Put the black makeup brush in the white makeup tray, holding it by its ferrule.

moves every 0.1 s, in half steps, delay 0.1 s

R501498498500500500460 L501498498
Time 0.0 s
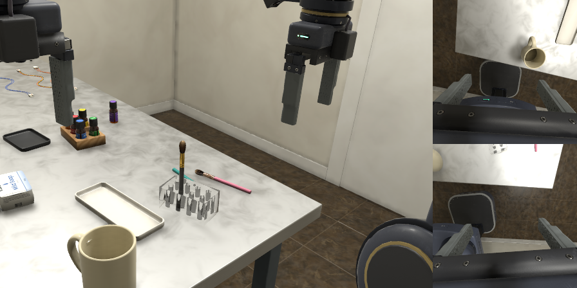C525 R537550391500600500560500580110e581483327 L450544342500600500560500580110e466488265

R498502499497504501460
R496506500490510503460
R492512503483516504460
R487518506479522505460
R484522509474526505470
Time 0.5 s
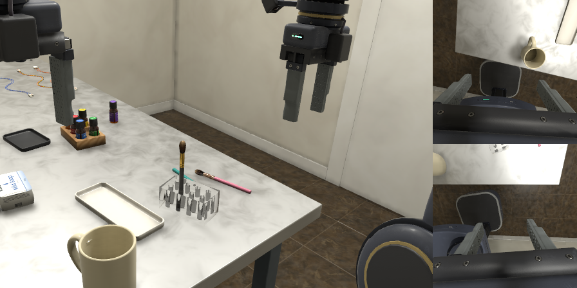C525 R535552392497599489569510572057e578483333 L450544342500600500560500580110e466488265

R486522509474526507500
R485522511474526507500
R486520509474526507500
R485520511474526507500
R485520511474528507500
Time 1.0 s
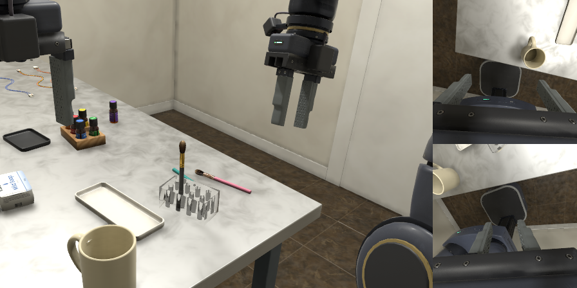C525 R530559396486593467582529548042e571485346 L450544342500600500560500580110e466488265

R485520511474528505500
R485520511474528505500
R484520513474526507500
R484520513474526507500
R484520513474526507500
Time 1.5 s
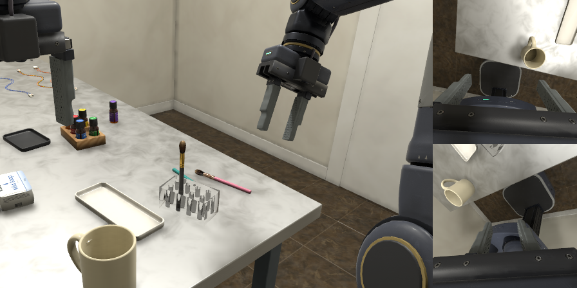C525 R526564400471582450589542518042e566489359 L450544342500600500560500580110e466488265

R484520513474526507500
R484518513474528507500
R483518515474528507500
R483518515474528507500
R481518514474526507500
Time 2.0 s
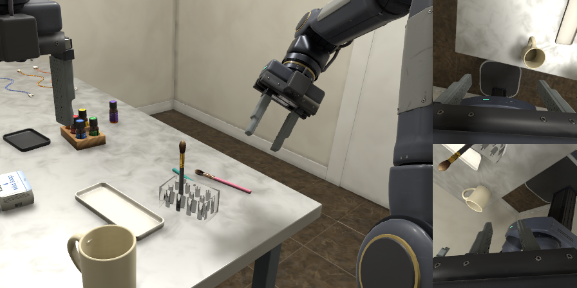C525 R522570404453566441587547484042e563496370 L450544342500600500560500580110e466488265

R481518516474526507500
R483518515474526505500
R483518515474528505500
R481516516474528507500
R481516516474526507500
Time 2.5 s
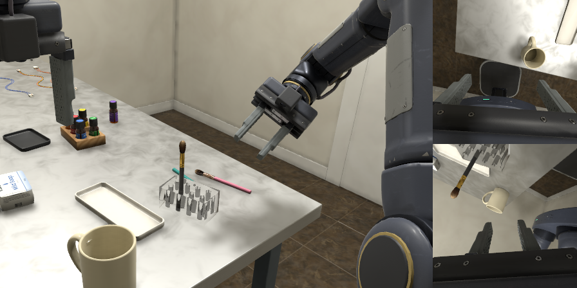C525 R517575409436548440576543452042e562503379 L450544342500600500560500580110e466488265

R481518516474526507500
R481516516474528507500
R479516515474528505500
R479516515474526505500
R478516517474526507500
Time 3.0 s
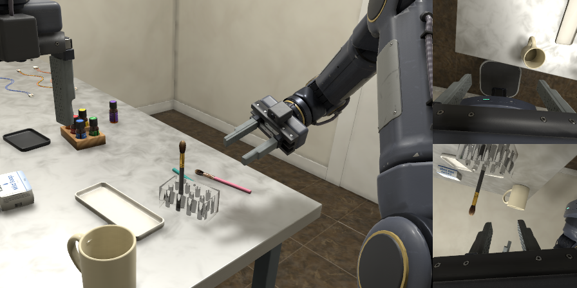C525 R511580414420530448559531426042e563510385 L450544342500600500560500580110e466488265

R476514516474528507500
R477514515474528507500
R477514515474528507500
R476514516474526505500
R475514514476526506500
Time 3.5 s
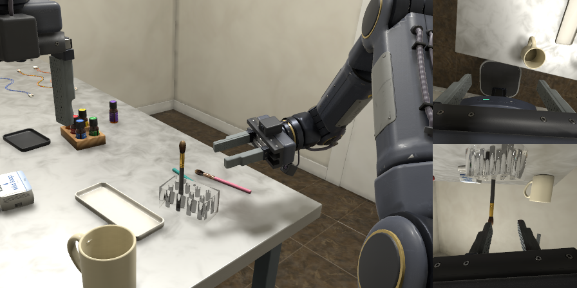C525 R504584419408514465537513408042e564516389 L451544342500600500560500580110e466488265

R476512512476524506500
R481510510481520503500
R488506504488512502500
R496502500495506502500
R498498499
